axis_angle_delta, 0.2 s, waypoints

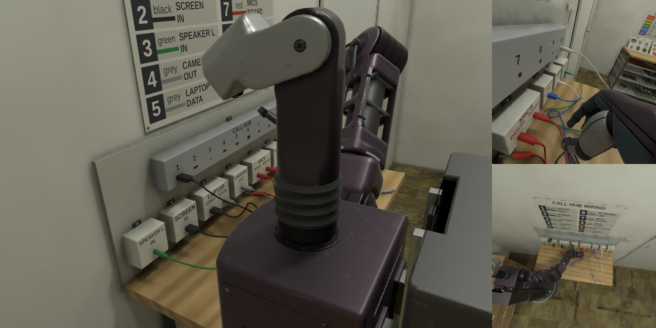R 379 -584 1023, 44 -5 -90, -12 -99 0, 7, tips 11 26 104, 15 53 106, 5 37 62, -8 34 55, -18 33 50. Base. Camera -82 302 1422, 51 -76 -40, -84 -54 -5

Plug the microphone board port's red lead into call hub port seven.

position: 0.5 1.7 -3.9; rotation: -0.15 -0.94 -0.30 1.7; gripper: 0.9; thumb: 0.1 -0.2 0.0; index: 0.0 0.2 0.0; middle: 0.0 0.0 0.0; ring: 0.0 0.0 0.0; little: 0.0 0.0 0.0
base: 0.0 0.0 0.0
